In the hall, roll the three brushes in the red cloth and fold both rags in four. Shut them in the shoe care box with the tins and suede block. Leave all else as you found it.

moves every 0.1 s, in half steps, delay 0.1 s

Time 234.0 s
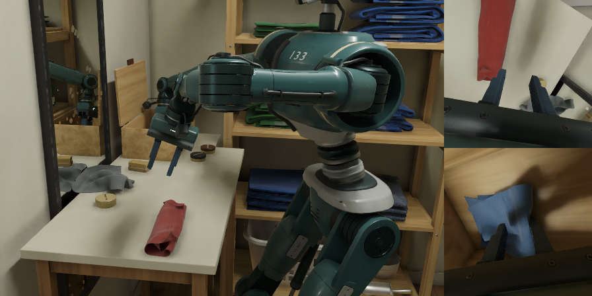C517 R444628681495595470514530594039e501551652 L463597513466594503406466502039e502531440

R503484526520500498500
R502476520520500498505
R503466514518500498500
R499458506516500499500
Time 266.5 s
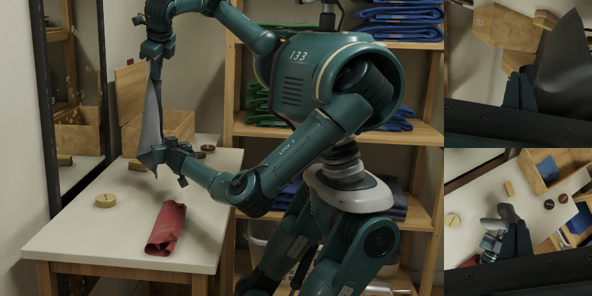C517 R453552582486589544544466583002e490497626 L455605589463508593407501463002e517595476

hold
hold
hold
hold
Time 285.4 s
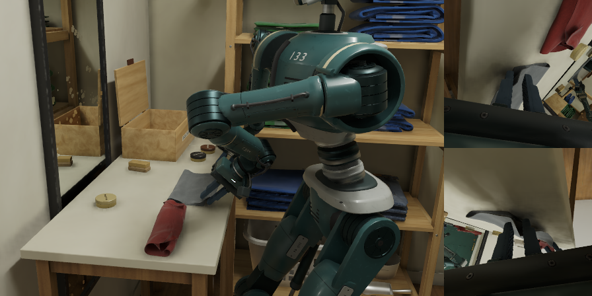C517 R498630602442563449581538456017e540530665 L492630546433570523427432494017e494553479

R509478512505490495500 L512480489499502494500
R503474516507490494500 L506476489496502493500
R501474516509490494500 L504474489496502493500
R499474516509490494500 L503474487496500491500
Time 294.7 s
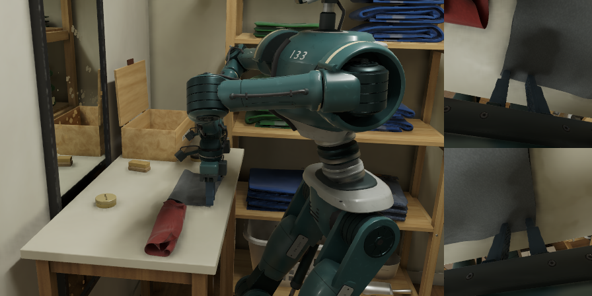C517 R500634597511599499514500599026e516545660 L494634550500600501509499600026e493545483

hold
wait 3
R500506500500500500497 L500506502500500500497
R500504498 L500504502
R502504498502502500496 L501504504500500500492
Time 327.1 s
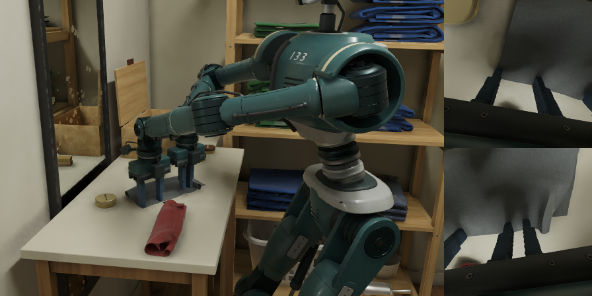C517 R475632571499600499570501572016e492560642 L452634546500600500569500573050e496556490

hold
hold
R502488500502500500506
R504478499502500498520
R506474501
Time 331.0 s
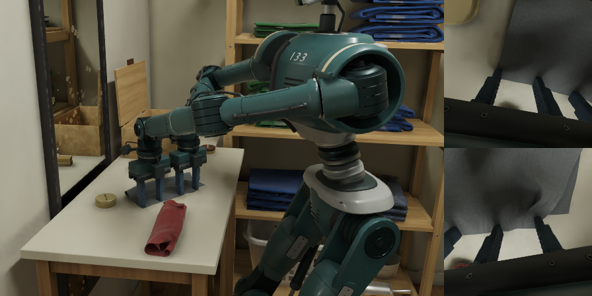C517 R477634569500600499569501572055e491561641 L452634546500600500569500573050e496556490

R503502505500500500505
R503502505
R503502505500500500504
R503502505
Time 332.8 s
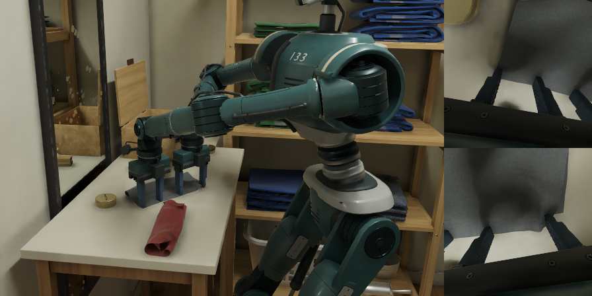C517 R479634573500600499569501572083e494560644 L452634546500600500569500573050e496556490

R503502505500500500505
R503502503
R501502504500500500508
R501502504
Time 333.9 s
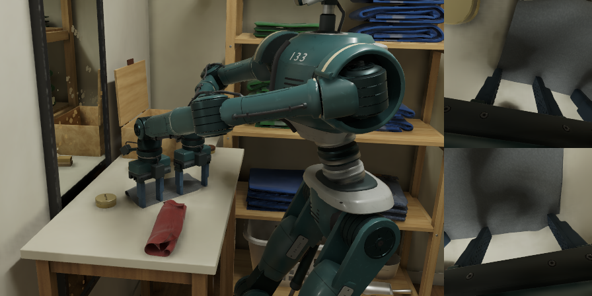C517 R480634574500600500569500572090e495560645 L452634546500600500569500573050e496556490

R496466501 L499460488
R492458502 L502446479
R488458501 L503436465
R484462501 L503434454
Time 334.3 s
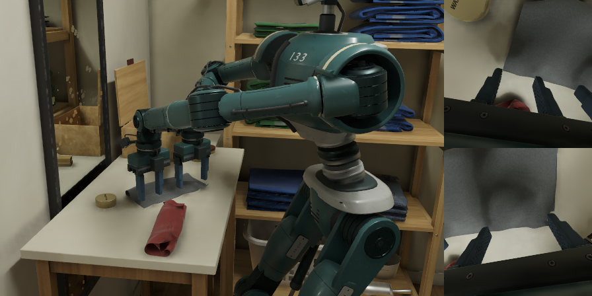C517 R479627574500600499569501572091e495557646 L452625543500600500569500573050e494549482

R482464502 L503434446
R480468500500502500490 L504436444500496498503
R475472499 L506440441498490498500
R473476498500500500483 L509446437498484498505
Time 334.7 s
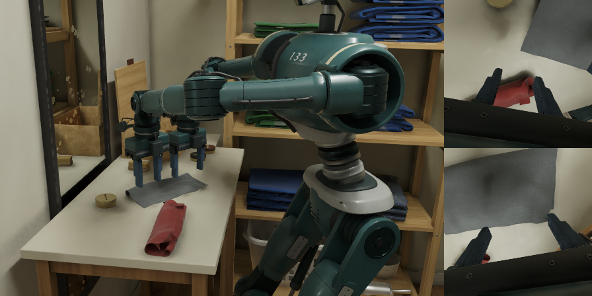C517 R475619574500600499570501572082e494554646 L453611531500600500567500574053e493540469

R471478496 L513448434500478500500
R468478494502500500486 L516452431500474500503
R468480494 L515456435500476498500
R472484494500500500496 L512462442500478498500
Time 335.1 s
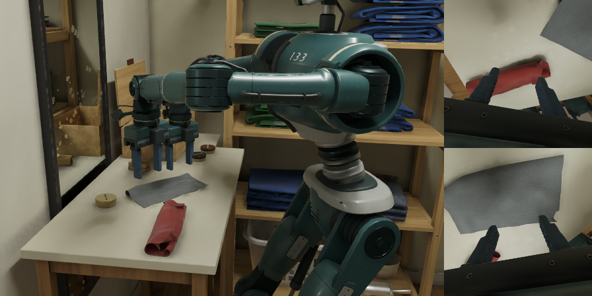C517 R469614573500600500570500572058e492553644 L456601517500600500554500584060e496534454

R481490496 L509472457500484498500
R487492497 L507482474500490500500
L503492487
L501498496498498500500
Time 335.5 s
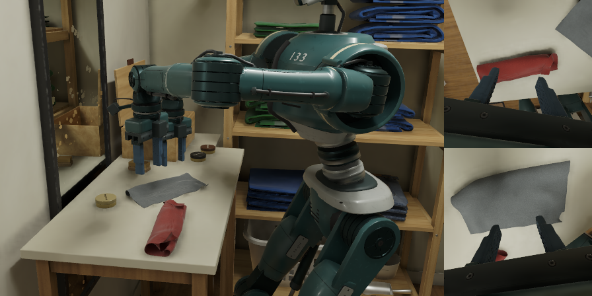C517 R465612573500600499570501572056e490553643 L458595510500600500545500589060e499531448

L500500500
hold
hold
hold
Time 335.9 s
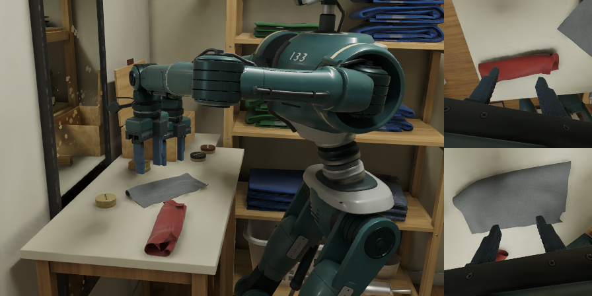C517 R465612573500600500570501572056e490553643 L458595509500600499545501589060e499531448

R496512501
R492526502500502500500
R486544503500504500500e497506495
R482560504500504500497
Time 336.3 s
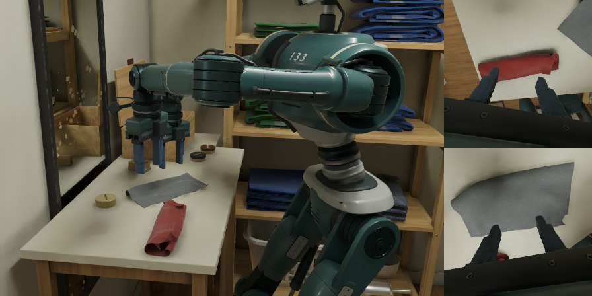C517 R463617573500600500571500571056e490554642 L458595509500600499545501589060e499531448

R482568504500504500500
R488568502
R492552502500502502500
R496534501
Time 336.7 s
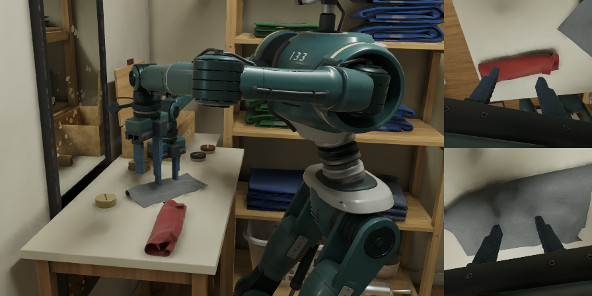C517 R460631574500600500572500569053e490558640 L458595509500600499545501589060e499531448

R500516500
hold
R500500500
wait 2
R500502500
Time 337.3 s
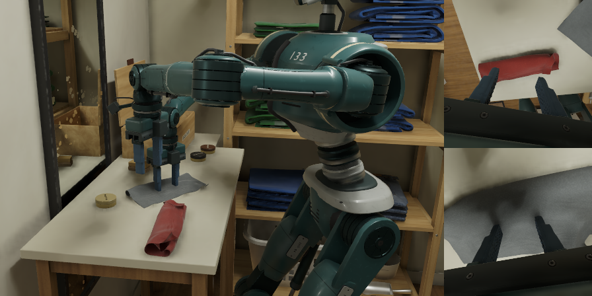C517 R460633574499600500572500569053e490559640 L458595509500600499545501589060e499531448

R500506500
R500508500
R500508500
R500508500
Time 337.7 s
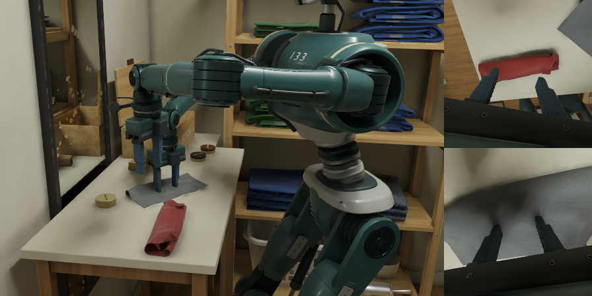C517 R460634574499600500572501569053e490560639 L458595509500600499545501589060e499531448

R500506500
R500500500
hold
hold
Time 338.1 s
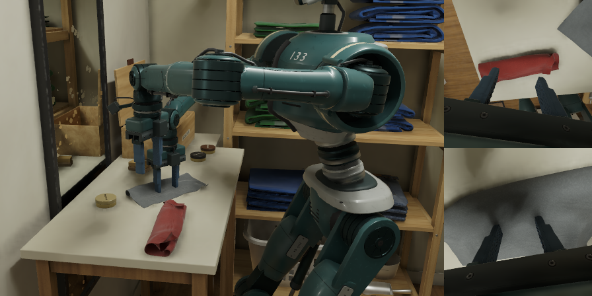C517 R460634574499600500572501569053e490560639 L458595509500600499545501589060e499531448

hold
hold
hold
R500502500
R500506500
hold
R500508500
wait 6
R500510500500500498494
hold
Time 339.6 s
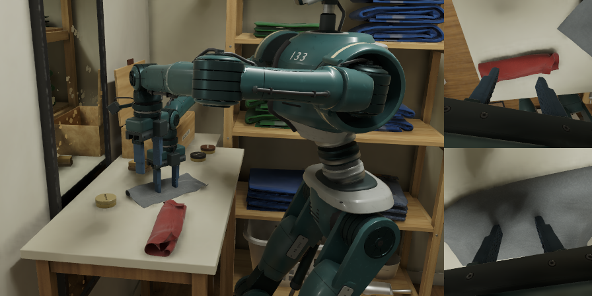C517 R460634574499600500572501569050e490560639 L458595509500600499545501589060e499531448

R500508500
R502508502
R502508502502500500496
hold
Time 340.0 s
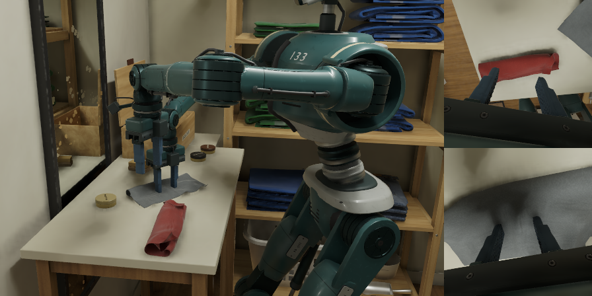C517 R460634574500600500572500569044e490560639 L458595509500600499545501589060e499531448

R500510502
hold
R502510502500500500495
hold
hold
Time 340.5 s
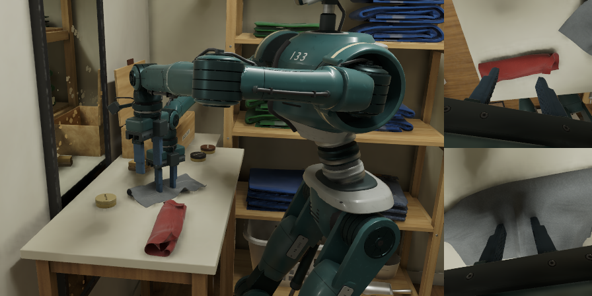C517 R460634573499600500572501569039e490560639 L458595509500600499545501589060e499531448

hold
R500508502502500498495
hold
R500510502500500500500
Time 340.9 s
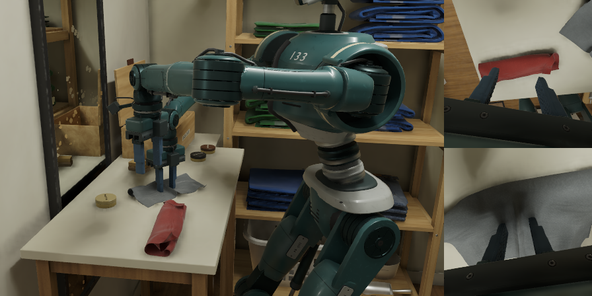C517 R460634573500600500572500569035e489560639 L458595509500600499545501589060e499531448

hold
R502508502500500500495
hold
R500510502
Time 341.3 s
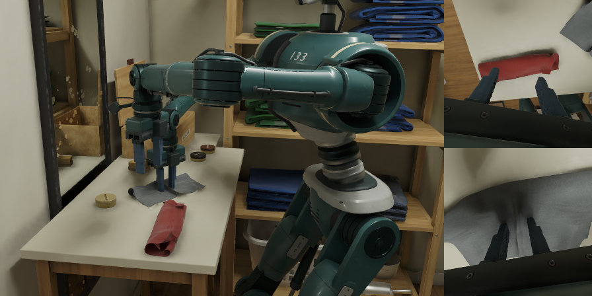C517 R460634574499600500572501569030e490560639 L458595509500600499545501589060e499531448

hold
R500510502502500500495
hold
hold
hold
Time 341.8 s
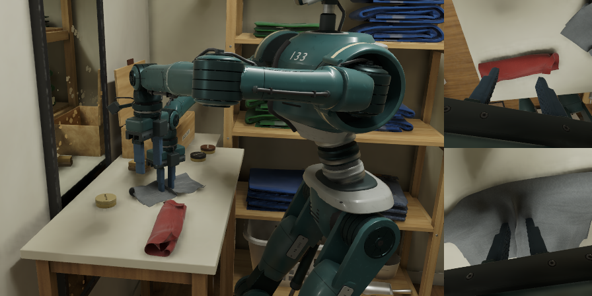C517 R460634573499600500572500569026e490560639 L458595509500600499545501589060e499531448

R500508502500500500495
hold
hold
R502510502
R502510502502500500495
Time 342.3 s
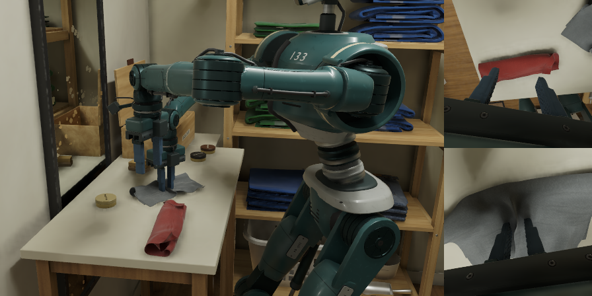C517 R460634573499600500572501569021e490560639 L458595509500600499545501589060e499531448

hold
R500510502500500498500
hold
R500510502500500500495
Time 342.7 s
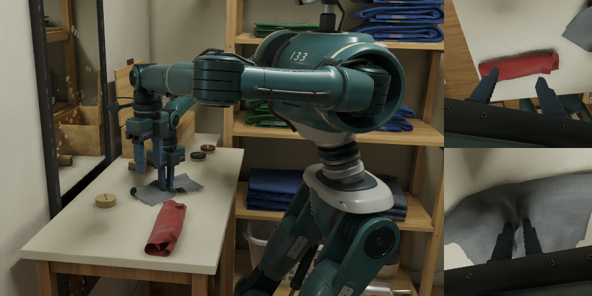C517 R460634573500600500572501569017e490560639 L458595509500600499545501589060e499531448

hold
hold
hold
R502508502502500500496
hold
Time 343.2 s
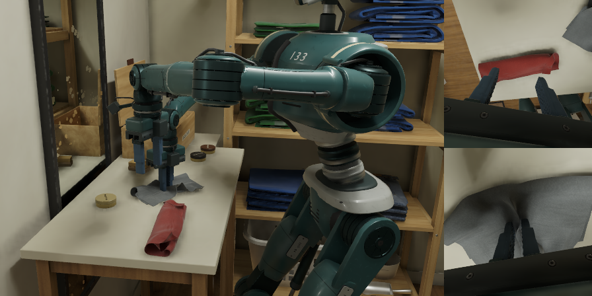C517 R460634573499600500572501569009e490560639 L458595509500600499545501589060e499531448

R500510502
R500510502500500498500
R502510502500500498497
hold
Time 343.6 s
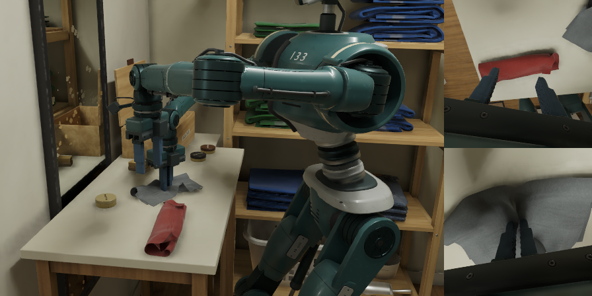C517 R460634573499600500572501569005e490560639 L458595509500600499545501589060e499531448

R503508503502500500504
hold
R500510502500500500495
hold
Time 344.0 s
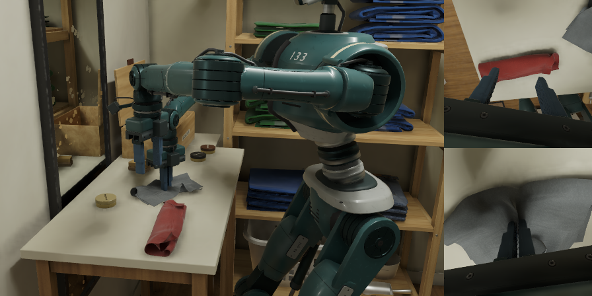C517 R460634573499600500572501569005e490560639 L458595509500600499545501589060e499531448

hold
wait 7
R503506503
R503502503
R502494502
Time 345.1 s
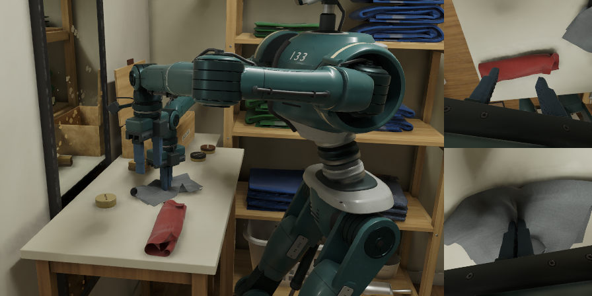C517 R460634574499600500572501569002e490560639 L458595509500600499545501589060e499531448

R500486502
R500478500
R500474500
R500472500
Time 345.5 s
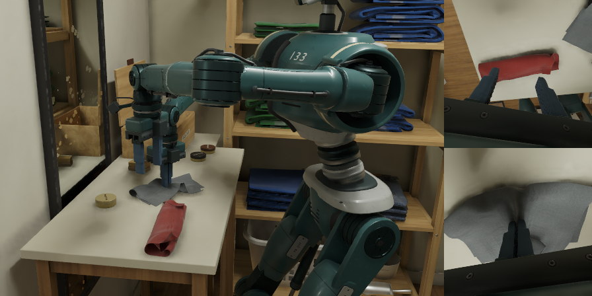C517 R460630574499600500572501569002e490559640 L458595509500600499545501589060e499531448

R500472500
R500476498
R500480500
R500484500
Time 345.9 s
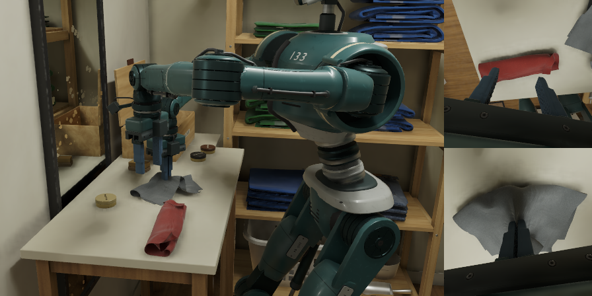C517 R460625574499600500572501569002e490557641 L458595509500600499545501589060e499531448

R498490500
R500496500
R500498500
hold
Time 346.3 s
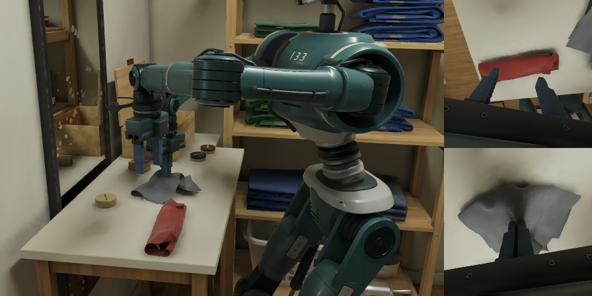C517 R460623574499600500572501569002e490557641 L458595509500600499545501589060e499531448

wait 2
R500498500
R500494500
R500486500
R502480498
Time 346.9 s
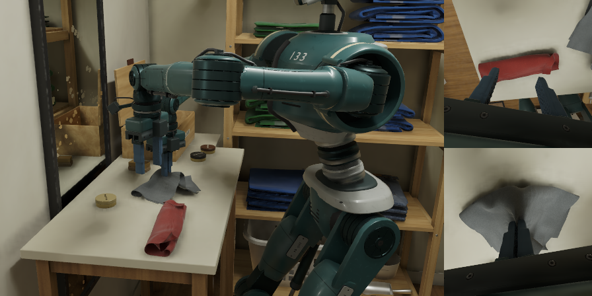C517 R460622574499600500572501569002e490556641 L458595509500600499545501589060e499531448

R502476498
R502474500
R502472500
R502472498
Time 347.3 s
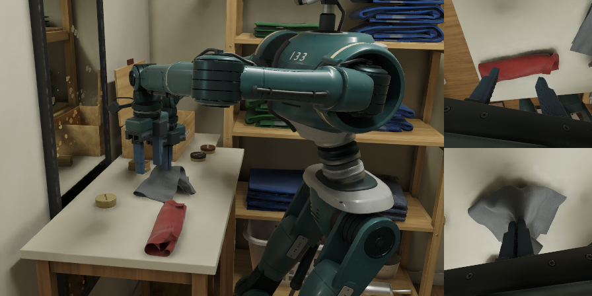C517 R461616573499600500572501569002e490554642 L458595509500600499545501589060e499531448

R500474498
R500478500
R502484500
R502490500
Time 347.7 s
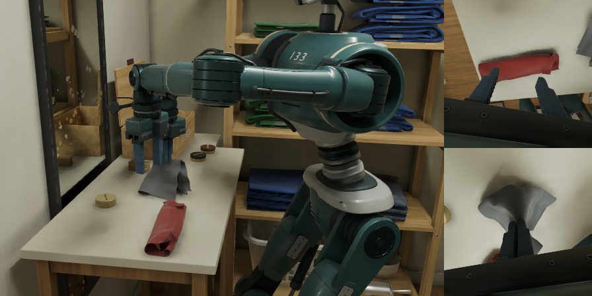C517 R461612573499600500572501569002e490553642 L458595509500600499545501589060e499531448

R500494500
hold
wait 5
R500498500
R500494500
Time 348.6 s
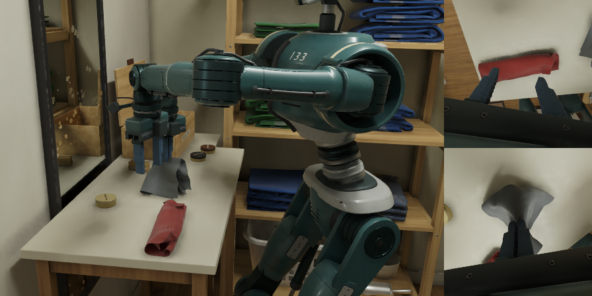C517 R461611573499600500572501569002e490553642 L458595509500600499545501589060e499531448

R500488500
R500482500
R500476500
R500474500
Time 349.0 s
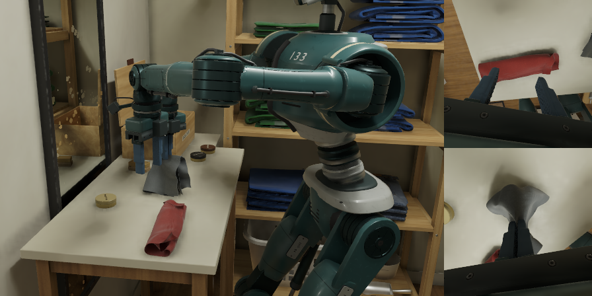C517 R461608573499600500572501569002e490551642 L458595509500600499545501589060e499531448

R500476500
R500480500
R500486500e498488500
R500490500
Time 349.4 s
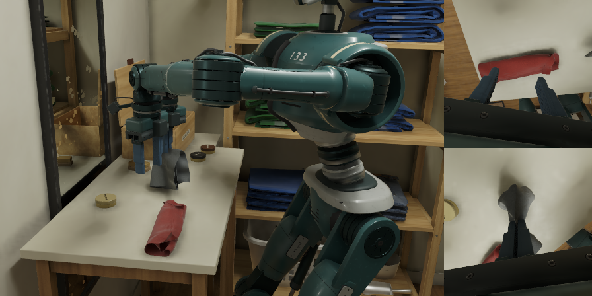C517 R461603573499600500572501569002e489550642 L458595509500600499545501589060e499531448

hold
hold
hold
hold
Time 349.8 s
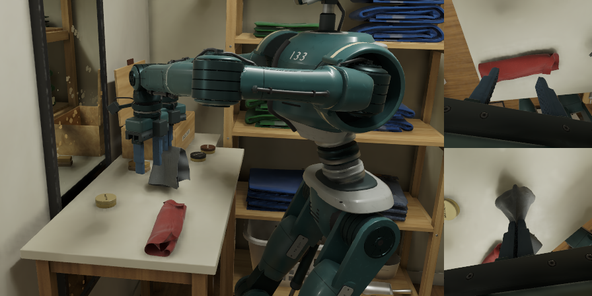C517 R461602573499600500572501569002e489549642 L458595509500600499545501589060e499531448

hold
hold
hold
hold
